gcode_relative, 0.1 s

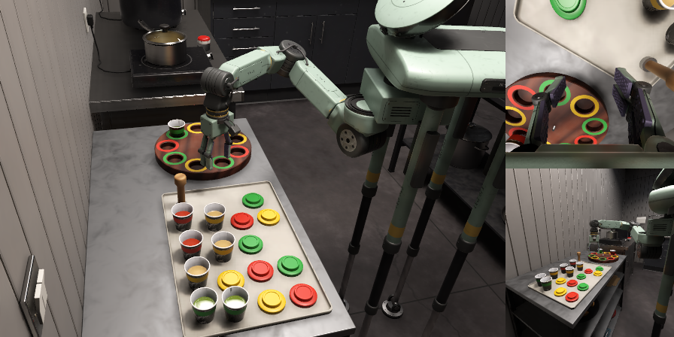R 656 11 925, 0 -1 -100, 73 68 0, 70. Base. Camera 626 1120 1657, -6 -82 -57, -100 4 5

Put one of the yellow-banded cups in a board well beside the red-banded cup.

G91 G1 X-0.2 Y23.8 Z0.3 A0.0 B0.3 C0.5 S70.1
